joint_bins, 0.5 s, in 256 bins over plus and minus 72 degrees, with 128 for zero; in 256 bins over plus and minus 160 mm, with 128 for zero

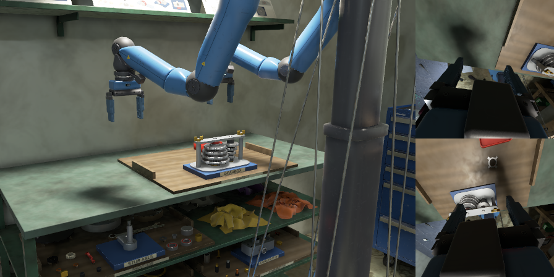R joints -19 28 84 0 -112 19, 560 -44 270, 0 0 -100, 0 -100 0, 94. L joints 24 18 97 0 -115 -24, 490 403 253, 0 0 -100, 0 -100 0, 94. Torso joints 843. Base. Camera -771 947 483, 80 -56 -22, -57 -82 1

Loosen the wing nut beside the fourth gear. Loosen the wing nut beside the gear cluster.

126 127 130 127 127 130 255 130 127 129 129 128 126 255 128 121 136 128
